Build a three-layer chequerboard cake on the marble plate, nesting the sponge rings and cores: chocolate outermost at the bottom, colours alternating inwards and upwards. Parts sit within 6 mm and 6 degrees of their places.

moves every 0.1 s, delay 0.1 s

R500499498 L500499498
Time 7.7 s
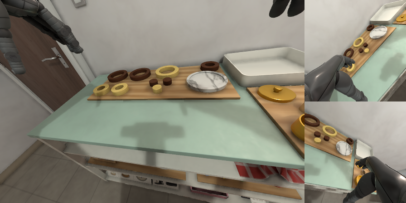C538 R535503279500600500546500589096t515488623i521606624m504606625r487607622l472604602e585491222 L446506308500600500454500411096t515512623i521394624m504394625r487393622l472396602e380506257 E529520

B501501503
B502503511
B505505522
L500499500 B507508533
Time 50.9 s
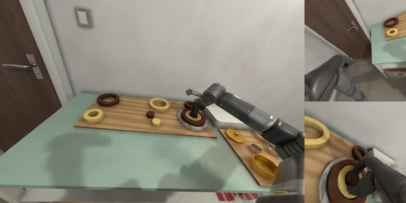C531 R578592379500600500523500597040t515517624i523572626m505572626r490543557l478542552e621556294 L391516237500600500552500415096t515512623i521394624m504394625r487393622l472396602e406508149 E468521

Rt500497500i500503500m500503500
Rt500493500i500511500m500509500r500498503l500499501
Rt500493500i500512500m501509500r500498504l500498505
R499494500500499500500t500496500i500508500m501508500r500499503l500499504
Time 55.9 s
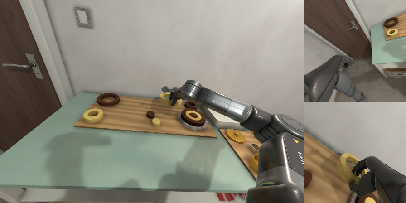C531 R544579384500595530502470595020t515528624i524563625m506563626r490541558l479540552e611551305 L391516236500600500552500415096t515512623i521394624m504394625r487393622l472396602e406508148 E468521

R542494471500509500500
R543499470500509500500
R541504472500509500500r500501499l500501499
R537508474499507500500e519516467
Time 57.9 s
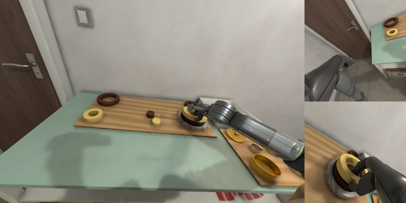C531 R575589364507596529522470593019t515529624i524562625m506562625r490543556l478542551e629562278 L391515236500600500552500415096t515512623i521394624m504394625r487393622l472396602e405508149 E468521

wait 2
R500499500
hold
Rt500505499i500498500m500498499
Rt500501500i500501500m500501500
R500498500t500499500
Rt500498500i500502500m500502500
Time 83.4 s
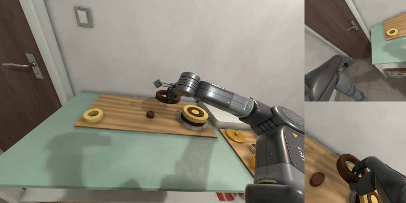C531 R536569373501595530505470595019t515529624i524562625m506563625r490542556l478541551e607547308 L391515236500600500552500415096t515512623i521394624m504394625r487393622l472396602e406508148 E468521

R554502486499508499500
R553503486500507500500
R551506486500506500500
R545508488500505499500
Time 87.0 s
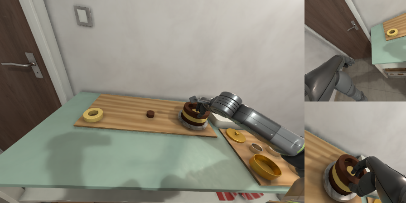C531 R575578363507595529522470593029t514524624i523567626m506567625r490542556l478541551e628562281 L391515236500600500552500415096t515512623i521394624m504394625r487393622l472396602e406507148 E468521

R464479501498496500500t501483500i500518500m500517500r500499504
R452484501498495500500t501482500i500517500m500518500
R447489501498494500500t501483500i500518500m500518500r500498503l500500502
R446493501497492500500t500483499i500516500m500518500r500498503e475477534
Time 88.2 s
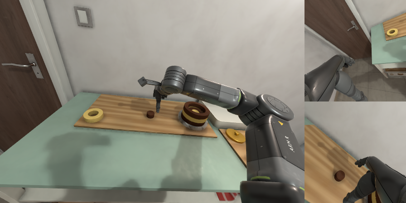C531 R515570364499598518491482598096t515489623i524605625m507605625r490540565l478539560e595540316 L391515236500600500552500415096t515512623i521394624m504394625r487393622l472396602e406508149 E468521

R447502501497488500500
R447502500497489500500e459490514
R447503500496489499500
R447504501497489499500
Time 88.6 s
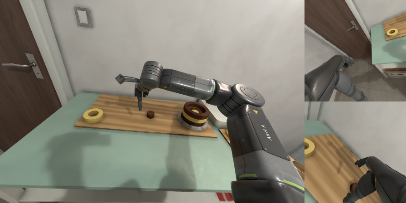C531 R488571365497599511472489595096t515489623i524605625m507605625r491540566l478539560e578536323 L391516237500600500552500415096t515512623i521394624m504394625r487393622l472396602e406508148 E468521

R447506501497489499500
R447507501497489499500
R448508501497490500500
R448509501498491500500
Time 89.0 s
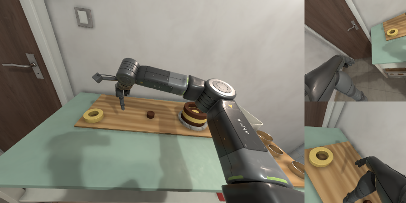C531 R465574365498600505456495590096t515489623i524605625m507605625r491540566l478539560e558535326 L391516236500600500552500415096t515512623i521394624m504394625r487393622l472396602e406508148 E468521

R449511501498492499500
R450514501498493499500
R451518500499493499500
R457523501499494500500
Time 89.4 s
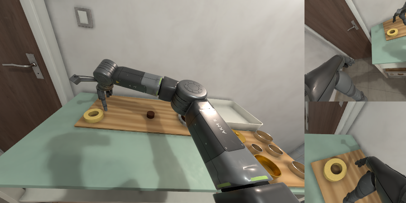C531 R443580365500600501446499584096t515489623i524605625m507605625r491540566l478539560e536538325 L391516236500600500552500415096t515512623i521394624m504394625r487393622l472396602e406508148 E468521

R465526501499496500500
R478525501
R490520501501499501500
R498511501
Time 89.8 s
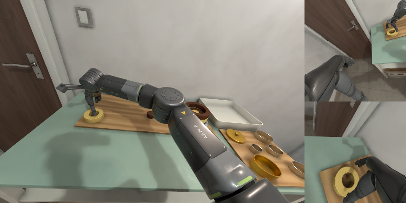C531 R429591365501600499442501581096t515489623i524605625m507605625r491540566l478539560e520545321 L391516236500600500552500415096t515512623i521394624m504394625r487393622l472396602e407508148 E468521

hold
R502499500
hold
hold
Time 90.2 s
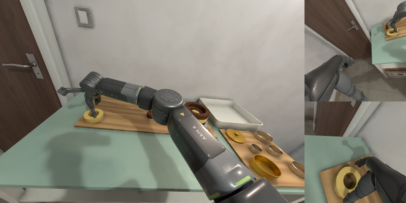C531 R429593365500600500441500581096t515489623i524605625m507605625r491540566l478539560e519547321 L391516236500600500552500415096t515512623i521394624m504394625r487393622l472396602e407508148 E468521

hold
R503499500
hold
hold
hold
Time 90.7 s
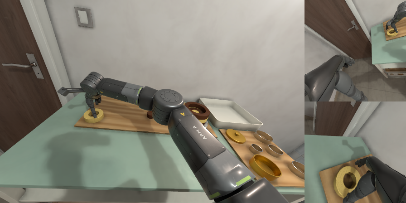C531 R429593366500600500441500581096t515489623i524605625m507605625r491540566l478539560e520547321 L391516236500600500552500415096t515512623i521394624m504394625r487393622l472396602e407508148 E468521

R502504499
R502510499
R502513500
R501512500
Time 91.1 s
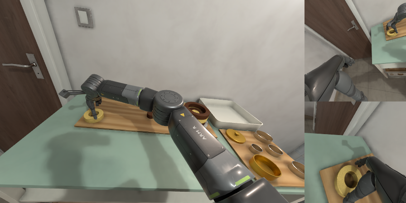C531 R429596365500600500441500581096t515489623i524605625m507605625r491540566l478539560e520548322 L391516236500600500552500415096t515512623i521394624m504394625r487393622l472396602e407508148 E468521

R501507499
hold
hold
hold
Rt500508501i500495501m500495500
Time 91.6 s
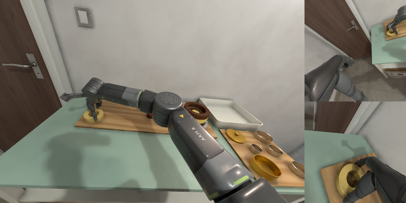C531 R429599365500600500441500581096t515489623i524605625m507605625r491540566l478539560e520549322 L391516236500600500552500415096t515512623i521394624m504394625r487393622l472396602e407508148 E468521

Ri500489501m500489500
Ri500488501m500489500
Rt500505501i500499500m500501500l501500499
Rt500511503i500501501m500502500r499501498l501500497
Rt500512503r500500497
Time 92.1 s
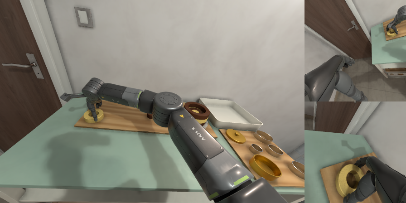C531 R429599365500600500441500581093t515491623i524599625m507599625r491540566l479539560e520549322 L391516236500600500552500415096t515512623i521394624m504394625r487393622l472396602e407508148 E468521

R502493500t500511501i500494501m500496500
R503483500500501500500t500508501r500500497l500500497
R510471501m500494501r500500497
R521461501500502500500t501508501i499494501
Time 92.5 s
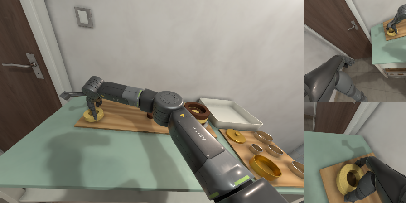C531 R430596365500600500442500581091t515496624i524601625m507601625r490540563l479539557e520548322 L391516236500600500552500415096t515512623i521394624m504394625r487393622l472396602e407508148 E468521

R533459502500503500500m499497500r500500497l500501498
R543464503500505500500
R549472504500506500500
R553476504500507500500t500507501r499501499l500501499
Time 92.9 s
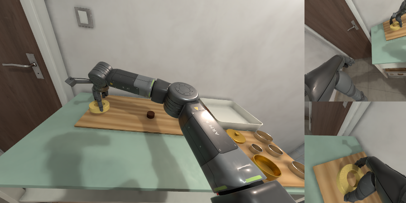C531 R439583366500600500445500583089t516496624i523600625m506600626r490540560l479540554e532540325 L391516236501600500552500415096t515512623i521394624m504394625r487393622l472396602e407508148 E468521

R554480504499508500500
R555483504499509499500
R555485504499509499500r500502499l500500499e543492498
R556487504500510500500t500507501i500495501m501496501e543492496
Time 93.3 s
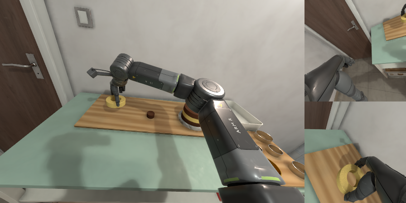C531 R461573368500600500454500589088t516497625i523599625m506599625r490541558l478541553e552535327 L391516236501600500552500415096t515512623i521394624m504394625r487393622l472396602e406508148 E468521

R556489504500510500500
R556491504499511499500
R556491505499511499500
R556492504500511500500
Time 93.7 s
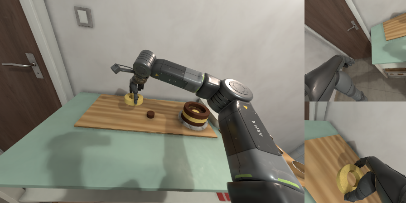C531 R488568370500600500470500595086t516498625i523598625m507598626r490542557l478541552e571534324 L391515236500600500552500415096t515512623i521394624m504394625r487393622l472396602e406508148 E468521

R557493504500511500500
R556494504500511499500
R556495504500512499500
R556496504500512500500
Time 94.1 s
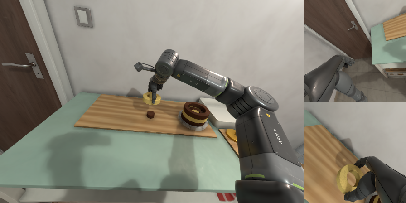C531 R512565372500600500486500599085t515498625i523598626m507598626r490542557l478541552e587536319 L391515236500600500552500415096t515512623i521394624m504394625r487393622l472396602e406508148 E468521

R556497503500511500500
R557498504500510499500e531509481
R556499504500510499500
R556499503499510500500
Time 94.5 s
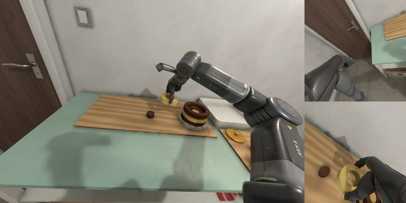C531 R536565374500600501503499600084t515498625i523598626m507597626r490542557l478541552e601541312 L391515236500600500552500415096t515512623i521394624m504394625r487393622l472396602e406508148 E468521

R556501503499509500500
R556502504500508500500
R553504504501507499500
R550507503500506499500
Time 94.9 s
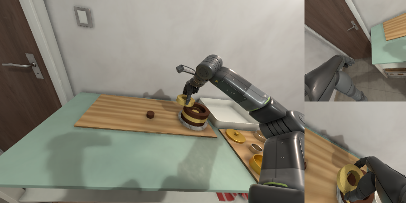C531 R559565376500600500516500599084t515499625i523597626m507597626r490542557l478541552e611547304 L391515236500600500552500415096t515512623i521394624m504394625r487393622l472396602e406508148 E468521

R541509502500505500500
R529511502500503500500
R516508501
R506504500500501499500
